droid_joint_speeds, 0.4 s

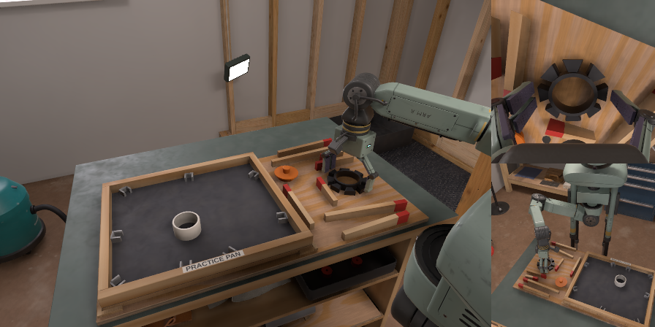R joints 90 105 -76 111 -71 98 -70, 599 -234 27, -1 0 -100, -100 -7 1, 115. Torso joints 579. Base. Camera 157 365 545, 71 -45 -55, -55 -83 -3

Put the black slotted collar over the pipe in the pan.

[0.00, -0.01, -0.02, 0.01, -0.02, -0.01, 0.00, 0.04, 0.000, 0.000, 0.000, 0.000]
